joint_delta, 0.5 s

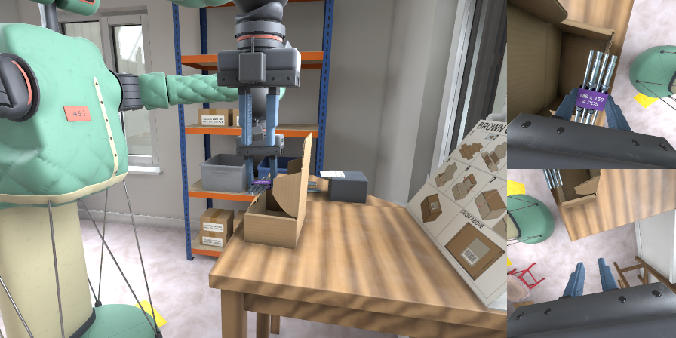R joints 105 54 -93 113 101 -95 -30, 707 -258 1057, 0 1 -100, 100 -3 0, 26. L joints 95 31 -97 116 87 -83 -7, 659 -7 909, 7 -1 -100, -100 5 -7, 48. Torso joints 587. Base. Camera 802 -664 1110, -24 94 -24, 97 25 1

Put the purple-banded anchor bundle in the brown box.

R501500500500500499501500 L464471479431465529466490 B500500500
